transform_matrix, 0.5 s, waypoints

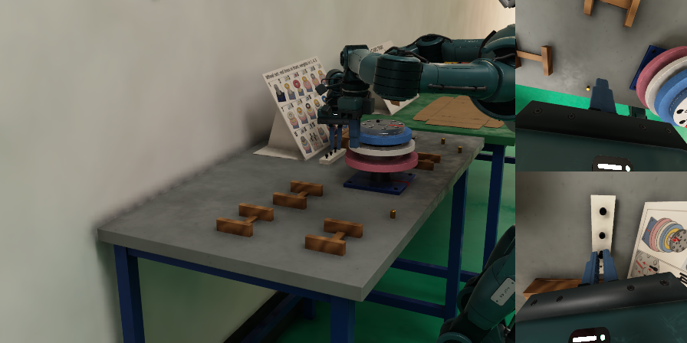R 603 -143 39, 1 0 -100, 97 25 1, 9. L 394 245 172, 0 1 -100, 1 -100 -1, 0. Base. Camera -165 1730 620, 47 -83 -31, -88 -48 -3
right matrix: -0.251 0.968 0.008 0.603 0.968 0.251 -0.003 -0.143 -0.005 0.007 -1.000 0.039; gripper: 0.009
left matrix: 1.000 0.007 -0.004 0.394 0.007 -1.000 0.005 0.245 -0.004 -0.005 -1.000 0.172; gripper: 0.000
base: 0.000 0.000 0.000

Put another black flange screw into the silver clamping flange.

right matrix: -0.711 0.703 0.009 0.568 0.703 0.711 -0.002 -0.113 -0.008 0.005 -1.000 0.132; gripper: 0.000
left gripper: 0.001
